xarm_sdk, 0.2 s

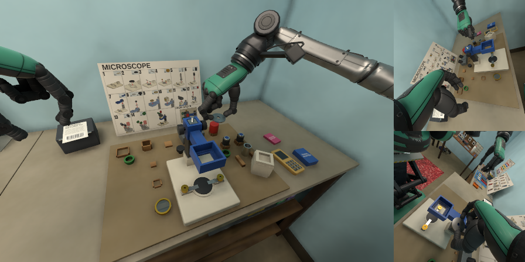R 493 -169 231, 0 -1 -100, -17 99 -1, 18, tips 17 24 107, 17 69 107, 7 45 63, -10 42 56, -22 42 51. L 430 163 297, 0 1 -100, -66 75 0, 39, tips 15 -20 124, 24 -73 126, 6 -74 126, -10 -40 66, -22 -39 59. Base. Head -14 26. Camera 181 -23 443, 77 -22 -60, -24 -97 5
right.set_servo_cartesian([492.6, -168.9, 230.7, -179.3, -0.2, -170.2])
right.set_gripper_position(163)
right.move_thumb(17.0, 23.7, 106.6)
right.move_index(17.0, 69.2, 107.5)
right.move_middle(6.5, 45.0, 63.0)
right.move_ring(-10.1, 42.4, 56.0)
right.move_little(-21.8, 42.2, 50.7)
left.set_servo_cartesian([430.2, 163.0, 297.3, 179.8, 0.5, -138.6])
left.set_gripper_position(342)
left.move_thumb(15.5, -19.7, 124.4)
left.move_index(23.6, -72.9, 125.6)
left.move_middle(6.0, -73.6, 125.8)
left.move_ring(-9.6, -40.0, 66.0)
left.move_little(-21.6, -39.1, 59.4)
base.move(0.0, 0.0, 0.0)
head.move(-14.3, 25.9)

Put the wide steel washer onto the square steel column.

right.set_servo_cartesian([523.3, -129.8, 234.2, -179.7, 0.3, -184.7])
right.set_gripper_position(28)
right.move_thumb(17.0, 29.6, 104.3)
right.move_index(18.0, 62.4, 105.1)
right.move_middle(6.6, 45.0, 63.0)
right.move_ring(-10.3, 42.6, 55.8)
right.move_little(-21.4, 42.2, 50.5)
left.set_servo_cartesian([430.2, 163.1, 296.9, 179.8, 0.5, -138.6])
left.move_thumb(15.6, -19.7, 124.4)
left.move_middle(6.0, -73.5, 125.8)
left.move_ring(-9.6, -40.0, 66.1)
left.move_little(-21.5, -39.1, 59.4)
base.move(-0.1, -0.2, 0.0)
head.move(-14.2, 25.9)
